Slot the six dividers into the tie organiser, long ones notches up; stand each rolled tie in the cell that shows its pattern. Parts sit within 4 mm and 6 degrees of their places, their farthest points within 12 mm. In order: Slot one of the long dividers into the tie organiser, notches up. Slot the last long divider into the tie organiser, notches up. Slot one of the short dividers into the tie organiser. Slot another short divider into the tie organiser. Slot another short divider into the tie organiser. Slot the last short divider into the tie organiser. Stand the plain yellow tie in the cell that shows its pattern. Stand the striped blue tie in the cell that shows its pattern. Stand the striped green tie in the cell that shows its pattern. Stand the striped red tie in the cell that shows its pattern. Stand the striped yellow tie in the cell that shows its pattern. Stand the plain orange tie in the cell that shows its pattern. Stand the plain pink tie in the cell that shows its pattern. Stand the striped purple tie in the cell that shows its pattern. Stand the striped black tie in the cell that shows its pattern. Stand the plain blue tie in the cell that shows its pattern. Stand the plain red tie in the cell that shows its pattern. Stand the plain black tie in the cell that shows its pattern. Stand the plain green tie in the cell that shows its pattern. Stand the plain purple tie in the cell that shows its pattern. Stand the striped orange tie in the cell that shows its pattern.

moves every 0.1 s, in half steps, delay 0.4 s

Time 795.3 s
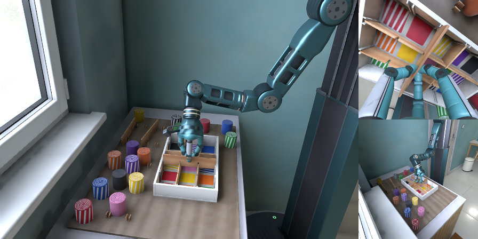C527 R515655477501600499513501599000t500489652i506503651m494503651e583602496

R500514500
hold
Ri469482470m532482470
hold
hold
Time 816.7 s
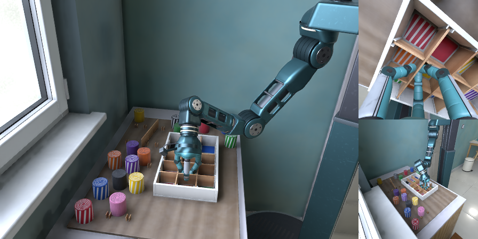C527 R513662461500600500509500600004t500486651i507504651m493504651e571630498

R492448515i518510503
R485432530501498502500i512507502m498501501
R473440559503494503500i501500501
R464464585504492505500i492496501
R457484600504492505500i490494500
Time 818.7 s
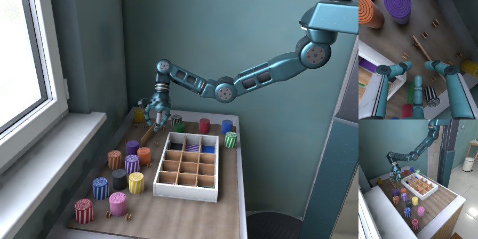C527 R480651533483598507490491599033t500475653i521512652m479512653e552609531

R500500500
hold
R500504500t500503500i498499500m503498500
R496518501t500506500i496498500m505497500
R495532504i496498500m505497500
R493540504t500506500i496498500m505497500
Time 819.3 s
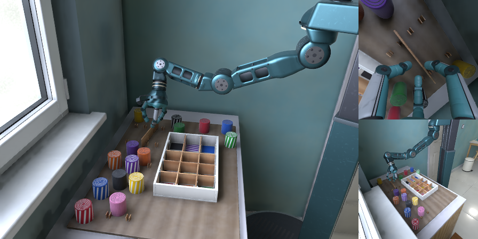C527 R477652541481598508488489599033t500475653i521512652m479512653e549602536

R495540504499500503500t500506500i496498500m505497500
R496530501t500506500i496498500m505497500
R498520501500500500500t500506500i496497500m505497500
R496508501t500506500i496497500m506497500
Rt500506500i495497500m506497500
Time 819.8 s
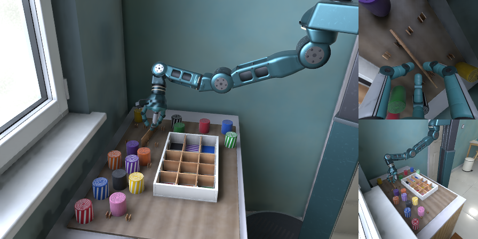C527 R476658541481598508488489599022t500482653i517510652m484509653e549600536

R500500500t500506499i499500499m506497499
Rt500506496i492495495m508496495
Rt500517489i478487485m520488484
Rt500526481i467481473m531482471
Rt500528480i466480470m533481468
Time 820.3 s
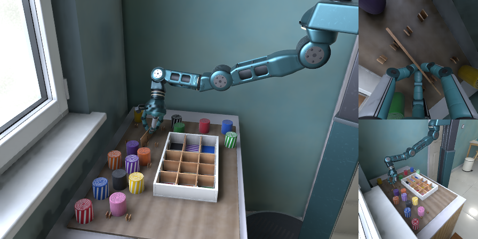C527 R475662541480598508488489599006t500490653i513507653m491505653e548598537

hold
Ri467481471
hold
hold
hold
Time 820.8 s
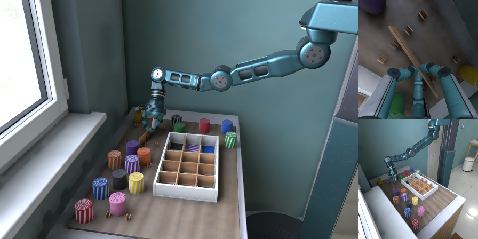C527 R475663541480598508488489599000t500494651i510506651m495503651e548599536

R500494500
R500482500e500482500
R500466500e500464500
R500456500e500454500
R500458500e500458500
R500470500e500468500
Re502484499
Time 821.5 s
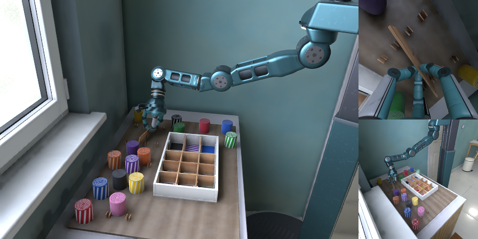C527 R475661541481598508488490599000t500494651i510506651m495503651e548598536

hold
hold
hold
hold
R500488500
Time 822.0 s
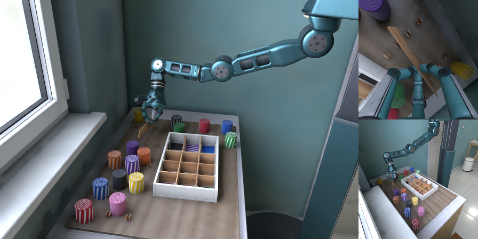C527 R475652541480598508488489599000t500494651i510506651m495503651e548589536

R502474499
R505454496500504500500
R512444492499510498500
R525450481499522496500
R537464471499532496500
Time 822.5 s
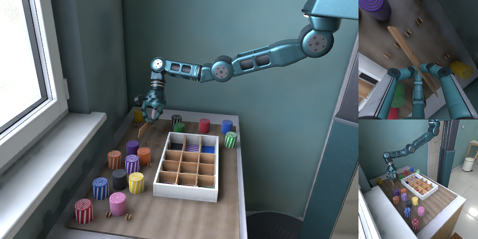C527 R475651541480598508488489599000t500494651i510506651m495503651e548589536

R543482465500538494500
R543490465500538494500
R542496468498538494500
R542500468496538495500
R542502468496538495500
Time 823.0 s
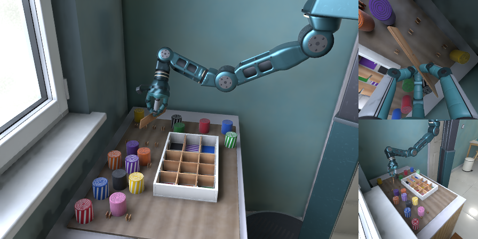C527 R481640537484598511506490599000t500494651i510506651m495503651e552598534

R542502468498538494500
R542504468498538494500
R544506467496538495500
R544508467496538495500
R542508468496538495500
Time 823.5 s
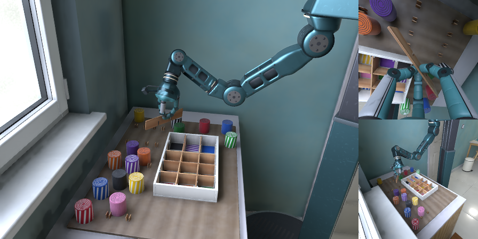C527 R493639528493599513539491592000t500494651i510506651m495503651e560611527

R542508468495538497500
R542510468495538497500
R542510468497538497500
R543510469497536497500
R541510470495534497500
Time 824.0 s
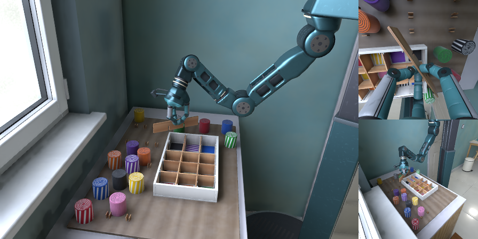C527 R504641520501599511567491573000t500494651i510506651m495503651e568619521

R538508473495532497500
R527506479497526497500
R518504486497516499500
R508508493499508498500
R502512499
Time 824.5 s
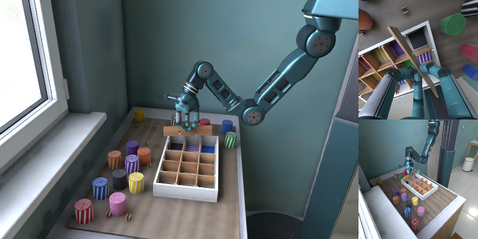C527 R515644511506600505588492548000t500494651i510506651m495503651e577626516

R500510500
hold
hold
R500508500498500501500
R501516502496502501500
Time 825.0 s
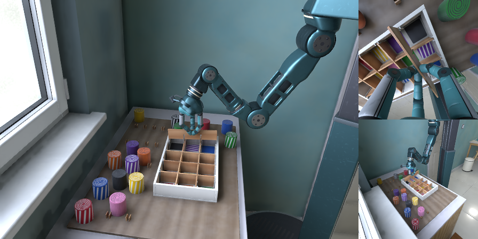C527 R519646509508600503592491538000t500494651i510506651m495503651e581629514

R501520502496502499500
R500520500498500501500
R500522500499500504500
R504522499501500510500
R504520501501500510500
R504518501501500508500
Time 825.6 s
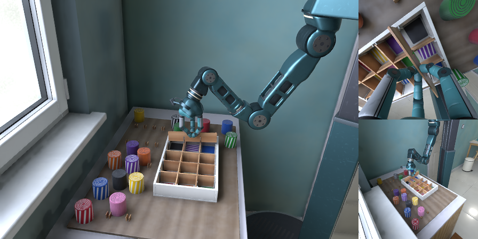C527 R519649509508600501592492537000t500494651i510506651m495503651e583630515

R503510501502500506500
hold
hold
R500512500
R500524500
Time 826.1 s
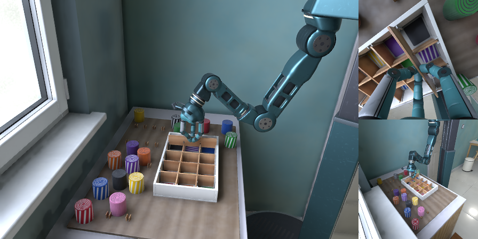C527 R519654509501600502593498537000t500494651i510506651m495503651e589633515

R500532500
R500530500
R500522500
R500512500
R500506500
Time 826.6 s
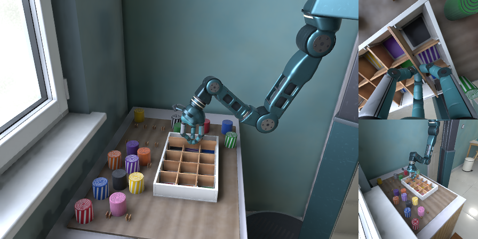C527 R519657509500600502593499537000t500494651i510506651m495503651e592634515

hold
hold
R502506499499500498500t500523483i470483475m529484473
R502508499t500507493i485491489m513493488
Rt500489500i504502499m492505499
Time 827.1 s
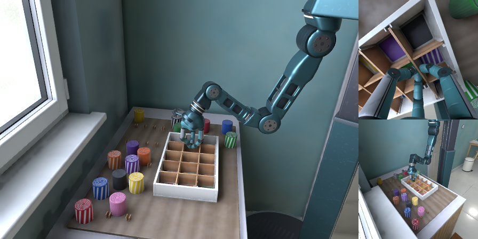C527 R519661509500600502593499537000t500494651i510506651m495503651e594634515

Rt500482502i511506502m484509502
Rt500483503i512507503m482510503
R502502499t500489502i510506502m482510504
R502500499t500488503i504502501m480511505
R504496499t500488503m479512505
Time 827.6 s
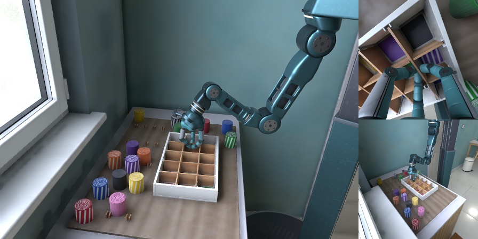C527 R519662509500600502593499537006t500489650i512507650m492504649e594634515

R504484499t500486504i499499500m478513506
R504474499t500487504m478512506
R502474499t500490503m483510504
R499478498m488507503
R499486498t500494502
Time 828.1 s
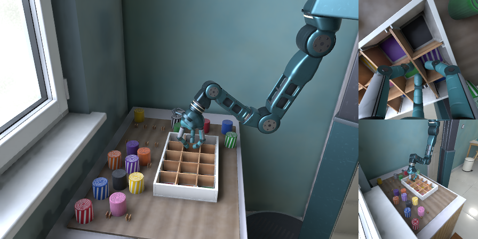C527 R519660509500600502593499537027t500479651i522513653m483510650e593634515

Rt500499501m499501501
Rt500505499m506496499
Rt500507498m510494498
Rm509495498
Rt500503499m506496499
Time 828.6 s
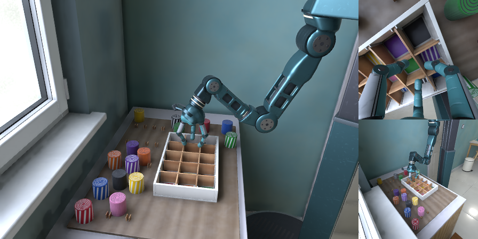C527 R519655509501600502593499537047t500468654i521512653m466519655e591633515

hold
R501496502t500497500i503502500m498501500
R501482502t500491500i508505500m493504500
R497464503t500486500i513507500m488507500
R486442515501502502500t500483500i515509500m485508500
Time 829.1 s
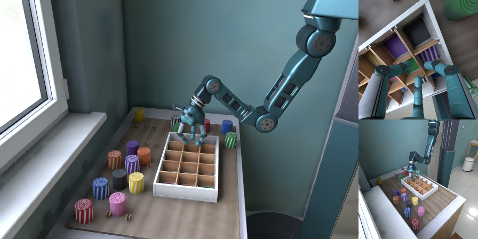C527 R519655509501600502593498537034t500475653i521512653m478513653e591633515

R474426529501502504500t500487500i512507500m488507500
R458422547503504503500
R448430561503506503500t500497500
R441442572504508505500
R438450575504508507500
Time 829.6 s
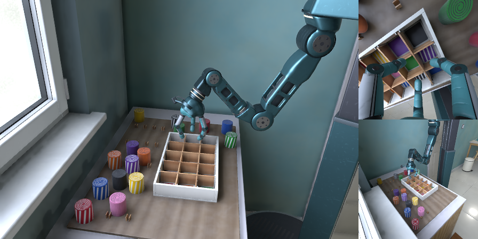C527 R517646511500600502593499537066t500458653i535520653m465520653e586631515

R435456578506508506500
R433460578506508506500
R432466581507508508500
R432470581505508509500
R432472581505508509500
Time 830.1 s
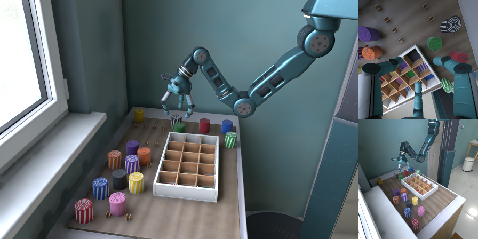C527 R503630528496600506595502531076t500454653i540523653m460523653e570621522

R432472581507508508500
R430472582507508508500
R430474582507508508500
R430474582507508508500
R432474581507508508500
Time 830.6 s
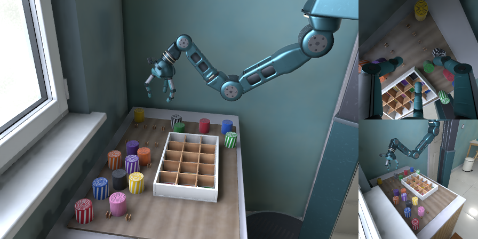C527 R485622549490599511597507524076t500453653i540523653m460523653e559607533

R434474576506508506500
R440476568506508506500
R455482550504506507500
R472488530
R485494513
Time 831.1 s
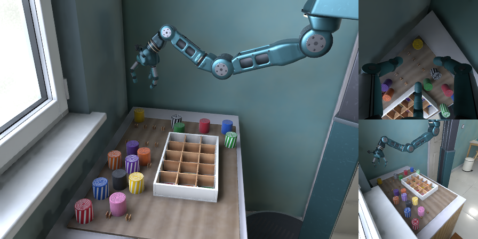C527 R466615571486598517598511517076t500453653i540523653m460523653e550588542

R493496504503500501500
hold
hold
R500502500
R500508500
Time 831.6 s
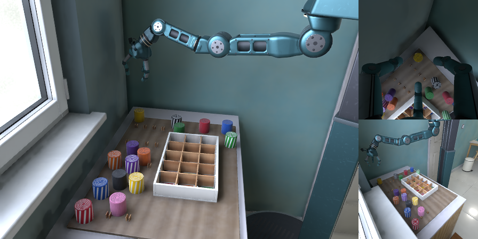C527 R458611581484597520598513514076t500453653i540523653m460523653e545568547

R500520500e502524499
R500534500e500540500
R500546500e500552500
R500550500e500552500
R500560500e502556499
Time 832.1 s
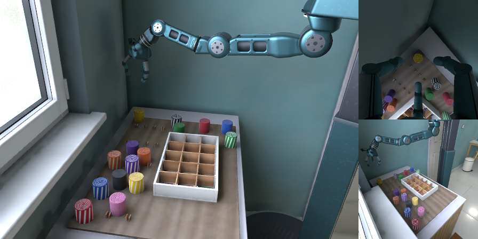C527 R458612581484597521598513514076t500453653i540523653m460523653e545568547

R500554500e500550500
R500548500e500548500
R500544500e500548500
R500548500e500548500
R500548500e500548500
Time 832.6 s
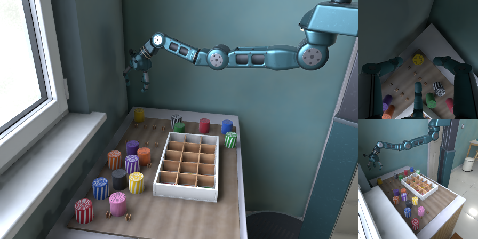C527 R458626581484597521598513514076t500453653i540523653m460523653e545580547

R500548500e500548500
R500544500e500548500
R500544500e500546500
R500544500e500548500
R500542500e500546500
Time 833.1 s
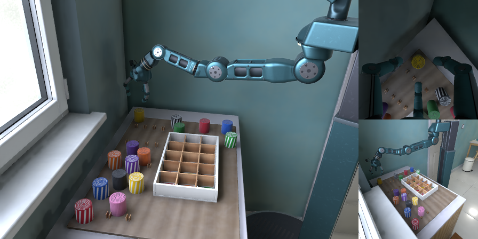C527 R458638581484597521598513514076t500453653i540523653m460523653e545593547

R500532500e500540500
R500518500
hold
hold
hold
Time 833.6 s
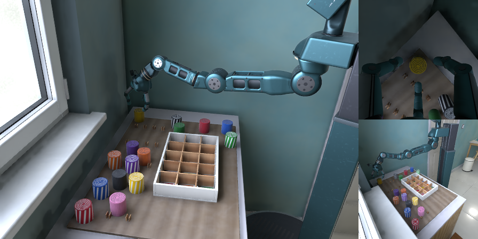C527 R458650581484597520598513514076t500453653i540523653m460523653e545605547

hold
hold
R498532501t500505500i496498500m504498500
R498558501500502500500t500510500i491495500m509495500
R500550500t500512500i489494500m511494500
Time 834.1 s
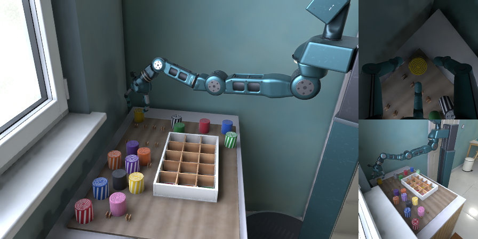C527 R458651581484597520598513514076t500453653i540523653m460523653e545608547

R498520501t500512500i489494500m511494500
Rt500513500i489494500m511493500
R500500500t500503499i497498499m504498499
Rt500504499i494497498m506496498
Rt500504499i494497498m506496498
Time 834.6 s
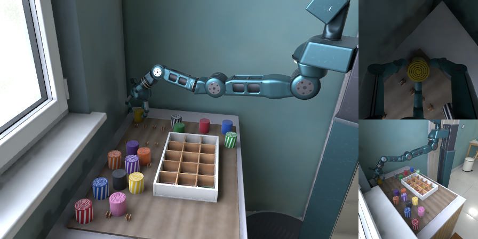C527 R458659581484597521598513513055t500464653i531518653m469518653e545610547

Rt500505499
hold
hold
hold
R500492500e501494502
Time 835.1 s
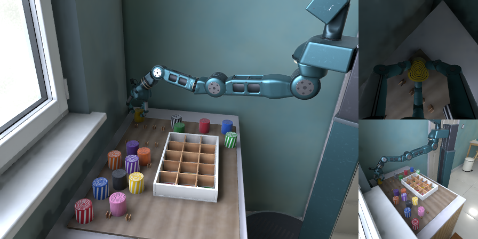C527 R458660581484597521598513514036t500473652i523513652m477513652e545610547

R500478500e501480502
R500462500t500502500e501466502
R502450499e501458502
R502448499i498499500m503498499e501456502
R500452500t500502499i497498499e501454502
R500460500e500458500
R500460500t500502499m503498499e500460500
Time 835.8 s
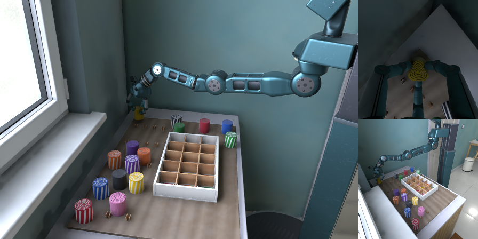C527 R457655581484597521598513514033t500475652i521512651m479512652e545606547

R500462500e500462500
R500464500e501466502
R502470499e500470500
R500462500e500462500
R500462500e500460500
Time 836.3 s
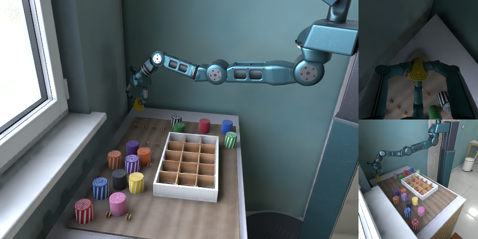C527 R458643581484597521598513514031t500476652i520512651m479512652e545595547

R500464500e500462500
R502472499i498499500e502466499
R500484500e502474499
hold
Rt500502500
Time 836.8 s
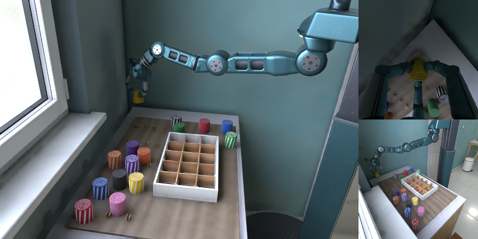C527 R457633581484597521598513514031t500476651i520512651m480512652e545585547

hold
hold
R506498487500494500500i497499499m503498499
R514500472500488500500t500502499
R526504450500480500500
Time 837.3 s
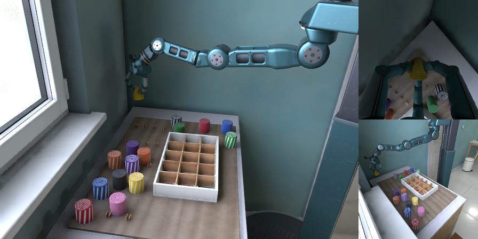C527 R458630581484597521598513514030t500476652i520512652m480512652e545580547

R537506431500472500500
R544508416500468500500t500502500
R546506409500464500500
R548508407497462499500
R548510407497462499500
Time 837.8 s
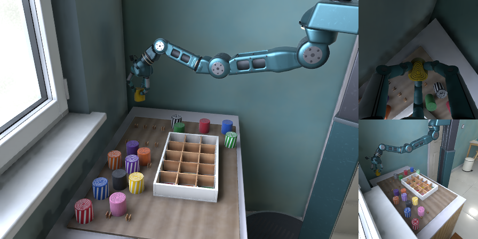C527 R460630575482597519597513522029t500477652i520511652m481511652e548591545

R548510407499462498500t500501500i499499500m502499500
R548508407499462498500m501499500
R547508405499462498500
R547510405499460498500t500501500
R547512405497460499500i499499500
